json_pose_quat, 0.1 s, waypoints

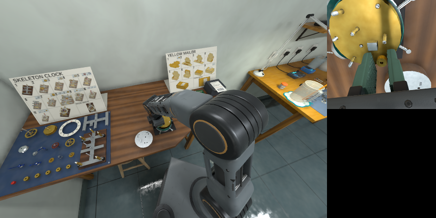R 324 316 75, 10 -6 -99, -76 -64 -4, 20. Base. Head 17 52. Camera 12 189 643, 59 18 -79, 29 -96 0
{"arm": {"position": [0.324, 0.316, 0.075], "rotation": [0.007, 0.905, -0.422, 0.060], "gripper": 0.020}, "base": [0.000, 0.000, 0.000], "head": [0.298, 0.909]}

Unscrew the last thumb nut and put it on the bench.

{"arm": {"rotation": [-0.020, 0.591, -0.804, 0.053]}, "head": [0.294, 0.907]}
